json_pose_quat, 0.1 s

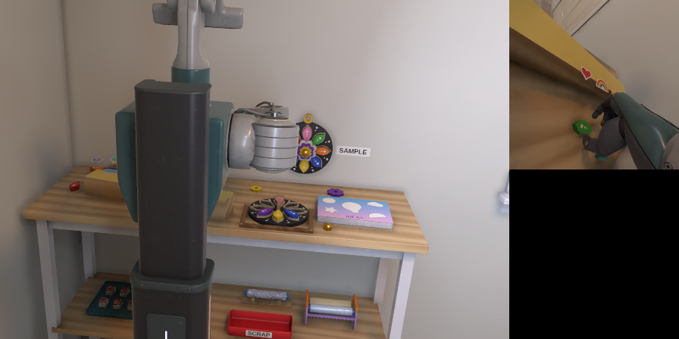R 579 184 37, 22 25 -94, -74 67 0, 22, tips 15 21 124, 15 73 125, 6 43 74, -10 40 66, -22 39 59. Base. Camera -934 -203 639, 94 7 -34, 9 -99 5
{"arm": {"position": [0.579, 0.184, 0.037], "rotation": [0.154, -0.402, 0.900, 0.070], "gripper": 0.022, "thumb": [0.015, 0.021, 0.124], "index": [0.015, 0.073, 0.125], "middle": [0.006, 0.043, 0.074], "ring": [-0.010, 0.040, 0.066], "little": [-0.022, 0.039, 0.059]}, "base": [0.000, 0.000, 0.000]}

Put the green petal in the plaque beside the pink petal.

{"arm": {"position": [0.579, 0.181, 0.037], "rotation": [0.154, -0.398, 0.902, 0.070], "gripper": 0.023, "index": [0.015, 0.074, 0.125], "ring": [-0.010, 0.040, 0.065], "little": [-0.021, 0.039, 0.059]}}
